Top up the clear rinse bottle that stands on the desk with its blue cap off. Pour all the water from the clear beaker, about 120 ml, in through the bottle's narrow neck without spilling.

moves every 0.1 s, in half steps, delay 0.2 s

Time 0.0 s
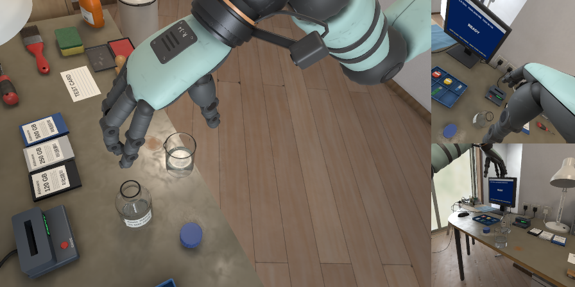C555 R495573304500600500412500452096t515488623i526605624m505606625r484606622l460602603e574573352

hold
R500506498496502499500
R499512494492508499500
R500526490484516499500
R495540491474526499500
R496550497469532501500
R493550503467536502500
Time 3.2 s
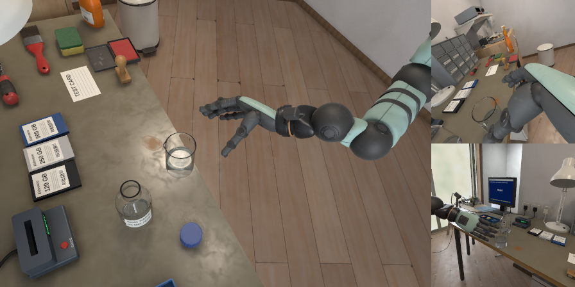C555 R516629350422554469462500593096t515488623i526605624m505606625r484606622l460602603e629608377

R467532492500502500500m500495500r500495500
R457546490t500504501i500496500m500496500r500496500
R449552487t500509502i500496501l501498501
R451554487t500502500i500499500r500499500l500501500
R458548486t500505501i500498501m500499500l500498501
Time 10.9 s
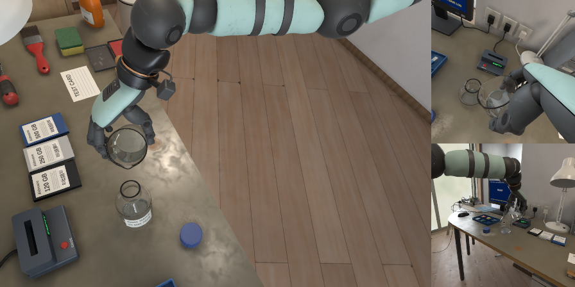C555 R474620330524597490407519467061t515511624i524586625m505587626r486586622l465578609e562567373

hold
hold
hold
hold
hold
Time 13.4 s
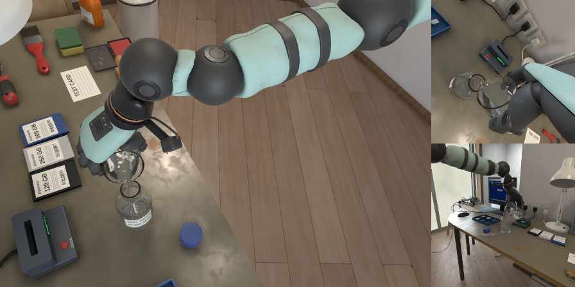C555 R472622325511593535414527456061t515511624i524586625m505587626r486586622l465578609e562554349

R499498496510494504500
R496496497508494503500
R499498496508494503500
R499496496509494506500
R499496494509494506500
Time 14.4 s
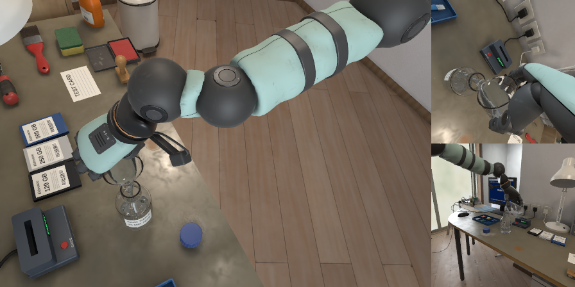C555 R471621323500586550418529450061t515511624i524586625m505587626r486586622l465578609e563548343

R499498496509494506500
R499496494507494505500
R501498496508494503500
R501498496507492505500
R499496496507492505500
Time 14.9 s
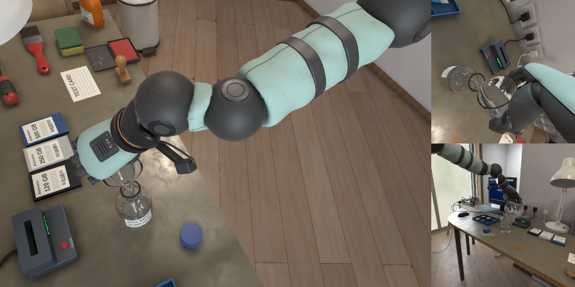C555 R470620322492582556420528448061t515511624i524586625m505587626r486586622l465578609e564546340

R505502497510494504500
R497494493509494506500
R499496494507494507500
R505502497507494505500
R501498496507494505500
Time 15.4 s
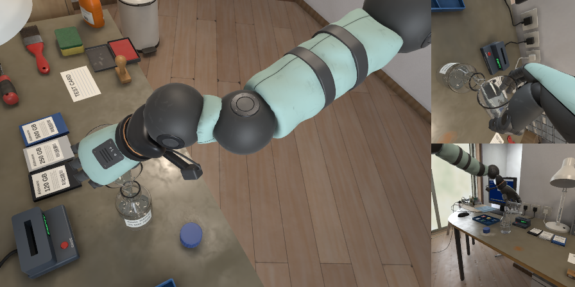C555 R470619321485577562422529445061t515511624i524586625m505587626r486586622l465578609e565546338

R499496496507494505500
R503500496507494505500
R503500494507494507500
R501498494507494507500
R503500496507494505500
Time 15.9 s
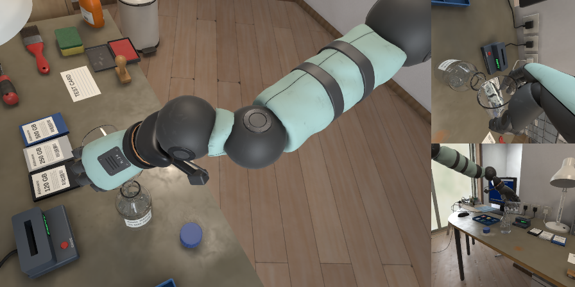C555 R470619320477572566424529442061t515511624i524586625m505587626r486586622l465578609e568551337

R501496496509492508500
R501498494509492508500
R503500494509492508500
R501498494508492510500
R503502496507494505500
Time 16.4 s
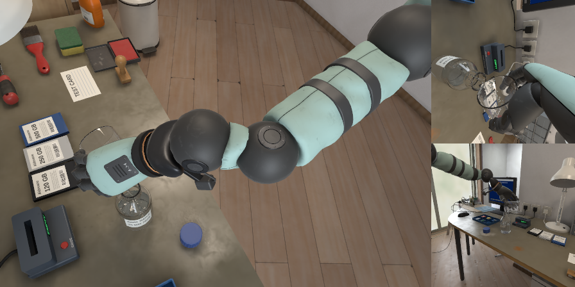C555 R470618319468565569426528439061t515511624i524586625m505587626r486586622l465578609e572556336

hold
hold
hold
hold
R503498496505496507500
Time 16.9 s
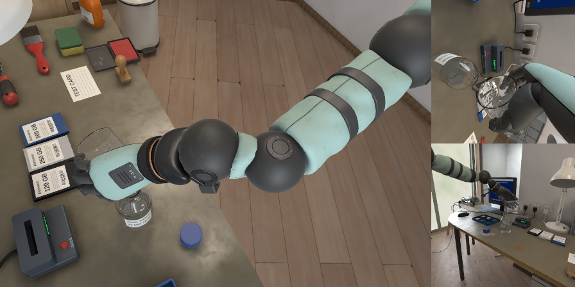C555 R470618318463561570427528437061t515511624i524586625m505587626r486586622l465578609e574558335

R507498493510490512500
R512500490513484517500
R510498490517482521500
R512498490518480524500
R512498488518480524500
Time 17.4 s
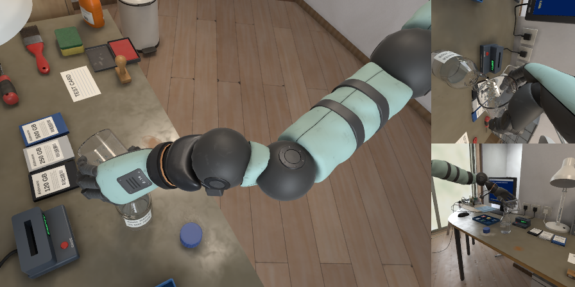C555 R471617317453553571430526434061t515511624i524586625m505587626r486586622l465578609e578565336

R509500494511488516500
hold
hold
hold
R500500500
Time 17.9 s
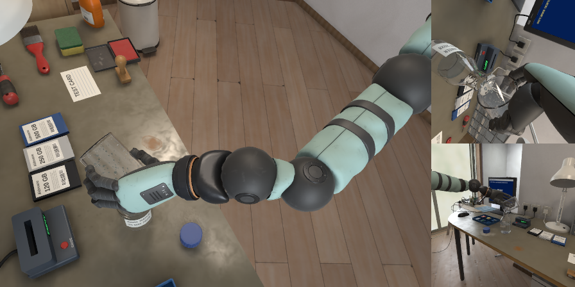C555 R473616315437536569435524428061t515511624i524586625m505587626r486586622l465578609e586576339

R498498500500500498500
R495498503497504493500
R493496507490510486500
R486490512482520476500
R482488519473528469500
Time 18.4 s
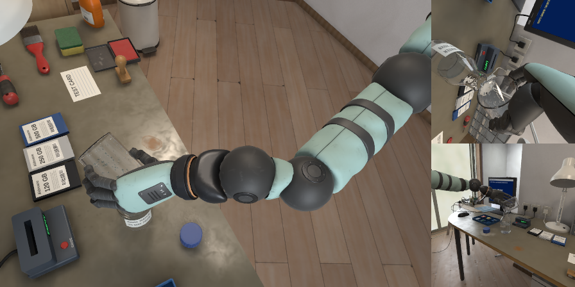C555 R473616315439538569434525429061t515511624i524586625m505587626r486586622l465578609e585575339

R482484523467534466500
R487488528464534463500
R489486529461534467500
R492490533459536468500
R496492532456536472500
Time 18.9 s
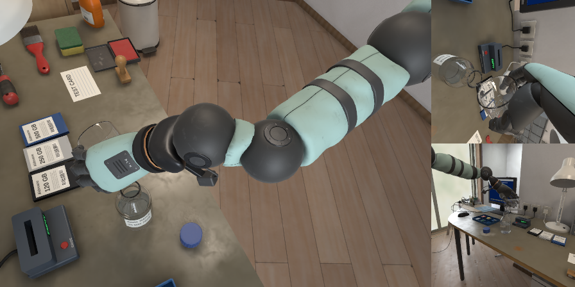C555 R470615320472569567425528440061t515511624i524586625m505587626r486586622l465578609e571556337

R496492532455536476500
R499500526458538486500
R499502520462544499500
R502508513466548508500
R499508508469552515500
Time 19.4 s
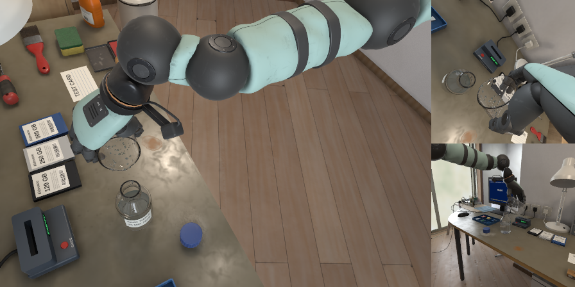C555 R470613327509593537413525458061t515511624i524586625m505587626r486586622l465578609e563554348

R496508510472552519500
R498508510474550522500
R502508513472550521500
R503508515472550521500
R507510517472550523500
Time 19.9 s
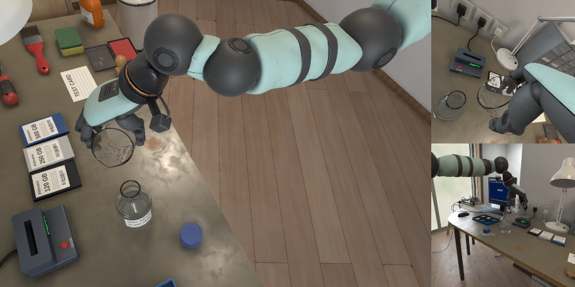C555 R470616329505600504400505499061t515511624i524586625m505587626r486586622l465578609e570569354

R511512518472550523500
R518514524470548523500
R522514526470546523500
R532522528470546523500
R536526527469546525500
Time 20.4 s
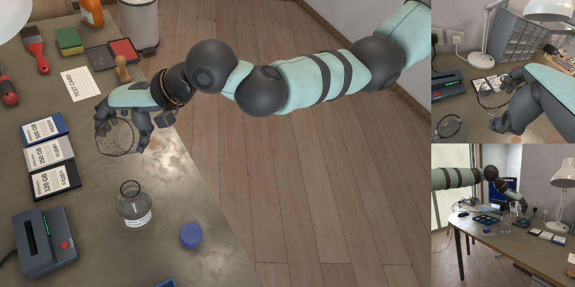C555 R471618333479595479411490545061t515511624i524586625m505587626r486586622l465578609e581583357

R546534528467546525500
R556542528467544525500
R567556526468540523500
R569566522472534521500
R562570515479526517500
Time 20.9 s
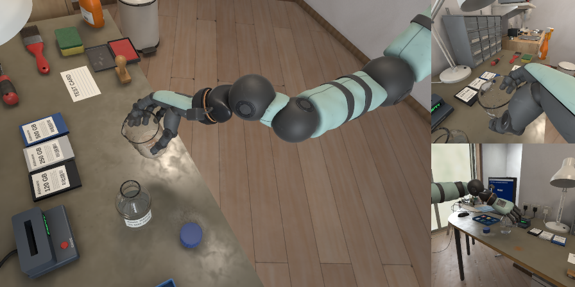C555 R481626341446578468442493581061t515511624i524585625m505587626r486586622l465578609e598595362

R552568507486518512500
R534562502491510506500
R522552502495504503500
R510534500
R504520499
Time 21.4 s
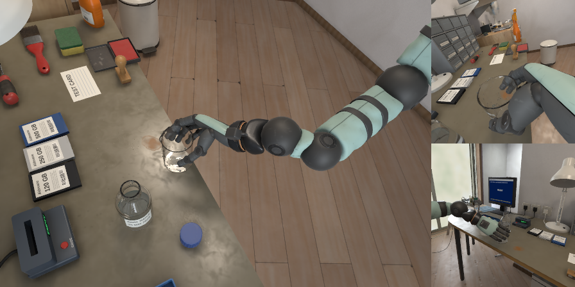C555 R496644344429563469461502592061t515511624i524585625m505587626r486586622l465578609e612602367

R500510500
hold
hold
R500502500498500500500t501520497i499489499m500493499r500498500
Rt500501500i500500501m500499500r500500501
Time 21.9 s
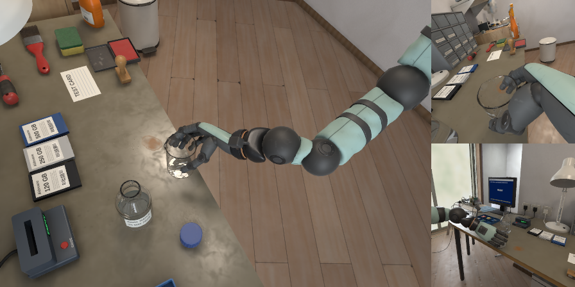C555 R498649344429563469462502592061t515511624i524585625m505587626r486586622l465578609e613603367

R502500502t500499500i500501500m500501500r500501500l500501500
hold
R502498500t500501500i500501500m500501500r500501500l500502500
Rt501500500i500501500m500501500r500502500l500502500
R502498500t501496500i500505500m500505500r500505500l499505500
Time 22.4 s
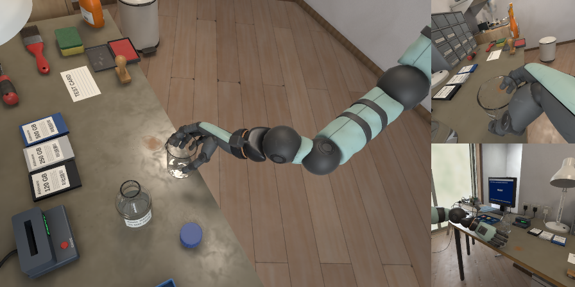C555 R498649345429562468462503592065t514507624i524587625m505588626r486587622l465579609e613603367

R502496502t501490500i501507500m500508500r499508500l498511499
R506492503t500489500i501510500m500510500r499510500l497513498
R510488504t500490500i501508501m500511500r499511500l498512497
R515478507t500492500i501507500m500510500r499509500l498509496
R523466510t500492499i501507499r499508499l498507496
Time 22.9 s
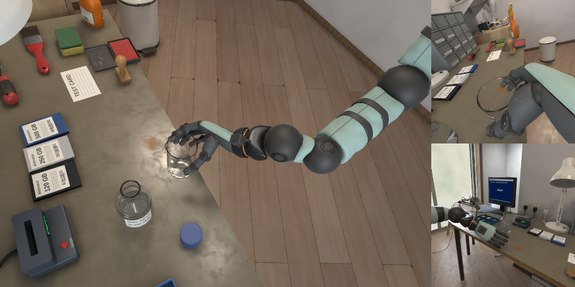C555 R499648345429562468462503592082t515499624i525595626m505597626r485595622l463591608e614603368

R530454511l499506497
R534444512502498500500t500497499
R534436512
R532432512500498502500
R529434509500498502500
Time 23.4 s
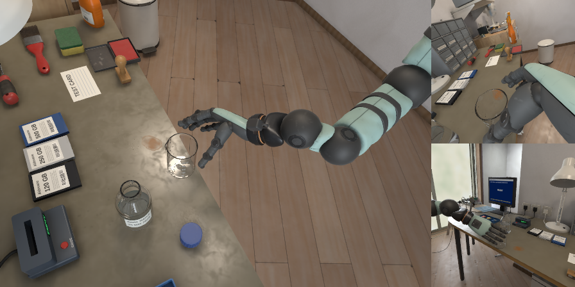C555 R505637348429563468461503592096t515489623i526603625m505606626r484606621l461600604e620605372

R523438508502498500500
R516452503502496500500
R508470499
R504486501
hold
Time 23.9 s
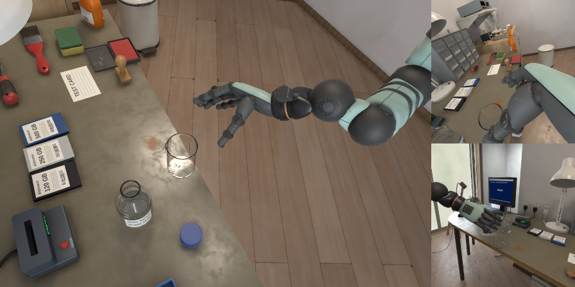C555 R513620350429562467459502591096t515488623i526603625m505606626r484607621l460602603e623606373

hold
hold
hold
hold
hold
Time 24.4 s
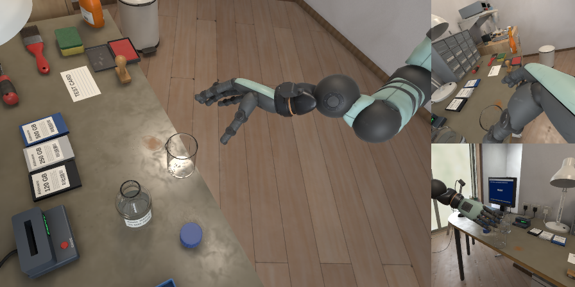C555 R513618350429562467458502591096t515488623i526603625m505606626r484607621l460602603e623606373

hold
hold
hold
hold
hold
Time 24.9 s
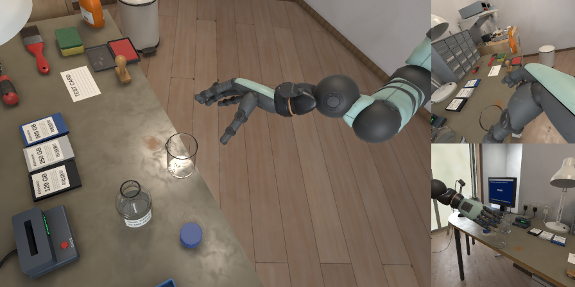C555 R513618350429562467458502591096t515488623i526603625m505606626r484607621l460602603e623606373

hold
hold
hold
hold
hold
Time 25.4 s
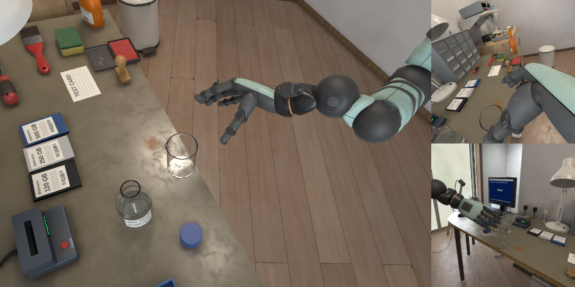C555 R513618350429562467458502591096t515488623i526603625m505606626r484607621l460602603e623606373

hold
hold
hold
hold
hold
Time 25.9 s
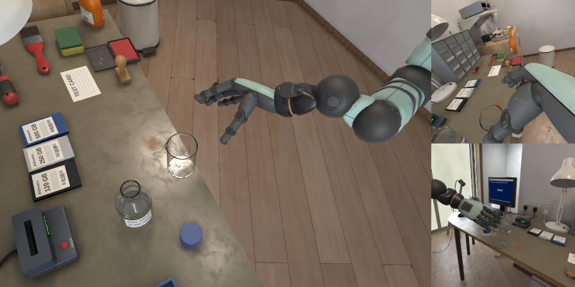C555 R513618350429562467458502591096t515488623i526603625m505606626r484607621l460602603e623606373

done
